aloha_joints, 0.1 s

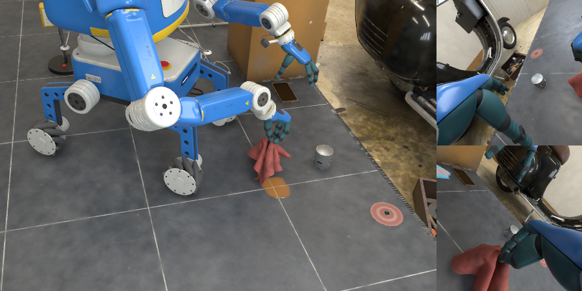R joints 26 32 -59 95 28 -46 19, 478 -17 145, 0 1 -100, 71 70 0, 0, tips 17 36 125, 22 51 126, 3 45 124. L joints 2 30 -22 119 10 -74 33, 483 200 238, 0 0 -100, -100 0 0, 96, tips 15 12 123, 21 -106 124, 4 -106 125. Torso joints 75. Base. Camera 646 -1195 1070, -22 74 -64, 94 33 5
[0.028, 0.528, -0.382, 2.068, 0.167, -1.298, 0.583, 1.00, 0.015, 0.012, 0.123, 0.021, -0.106, 0.124, 0.004, -0.106, 0.125, 0.456, 0.555, -1.025, 1.660, 0.480, -0.799, 0.335, 0.00, 0.017, 0.036, 0.125, 0.022, 0.051, 0.126, 0.003, 0.045, 0.124, 0.075, 0.000, 0.000, 0.000]

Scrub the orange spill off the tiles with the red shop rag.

[0.028, 0.528, -0.383, 2.068, 0.167, -1.298, 0.584, 1.00, 0.015, 0.012, 0.123, 0.021, -0.106, 0.124, 0.004, -0.106, 0.125, 0.359, 0.538, -0.995, 1.572, 0.364, -0.719, 0.392, 0.00, 0.020, 0.075, 0.104, 0.018, 0.024, 0.112, 0.005, 0.037, 0.118, 0.075, 0.000, 0.000, 0.000]
